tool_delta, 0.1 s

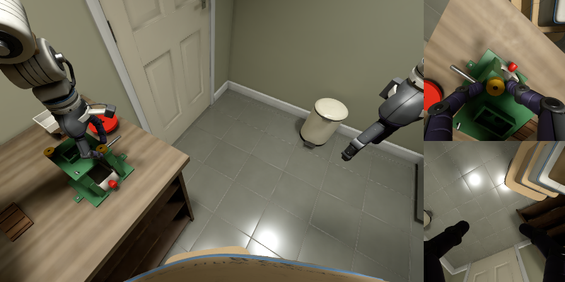R 300 315 220, 0 100 0, -89 0 -46, 69, tips 0 -43 146, 0 42 147. L -288 413 286, 0 100 0, 12 0 -99, 30, tips 0 24 146, 0 -23 146. Base. Camera 571, 0 80 60, 100 0 0

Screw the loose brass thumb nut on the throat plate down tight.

R500500500500500500499i500500500 L501500500500500500498t500497500i500502500 B500500500
